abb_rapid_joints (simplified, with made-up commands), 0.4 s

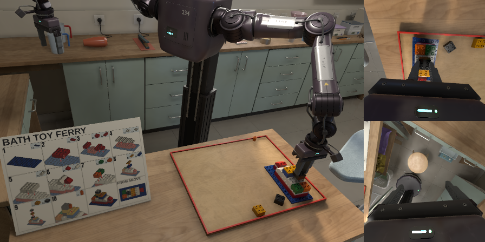R joints -34 140 25 90 -68 40 124, 512 -369 362, 0 0 -100, 0 -100 0, 110. L joints 49 107 -89 84 -52 15 -53, 209 667 112, 0 0 -100, 81 -58 0, 25. Torso joints 850. Base. Camera 1053 685 779, -68 -46 -57, -60 79 8
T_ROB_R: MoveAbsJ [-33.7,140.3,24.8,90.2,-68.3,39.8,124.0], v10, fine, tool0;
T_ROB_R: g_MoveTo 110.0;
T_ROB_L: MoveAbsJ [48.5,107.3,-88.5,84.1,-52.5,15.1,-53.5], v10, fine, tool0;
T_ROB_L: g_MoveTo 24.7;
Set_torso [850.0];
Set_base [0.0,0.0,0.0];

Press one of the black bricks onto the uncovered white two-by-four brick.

T_ROB_R: MoveAbsJ [-33.6,140.2,24.8,90.2,-68.3,39.8,124.0], v10, fine, tool0;
T_ROB_L: MoveAbsJ [48.0,106.2,-90.6,84.0,-49.5,14.7,-52.4], v40, fine, tool0;
T_ROB_L: g_MoveTo 18.7;
